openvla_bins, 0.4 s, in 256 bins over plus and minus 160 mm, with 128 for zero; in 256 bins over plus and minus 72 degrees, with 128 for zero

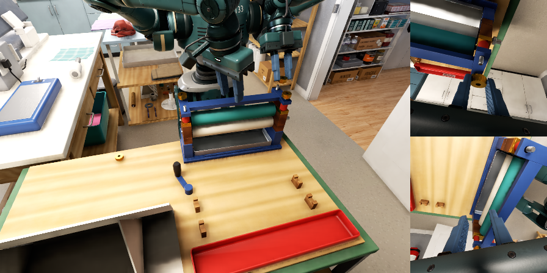R 64 -106 534, 20 62 76, -66 -49 57, 36. L 231 -181 655, 11 98 14, 98 -13 14, 25. Base. Camera 548, -1 -75 -66

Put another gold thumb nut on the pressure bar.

128 128 128 128 128 128 83 126 123 133 128 129 128 38 128 128 128
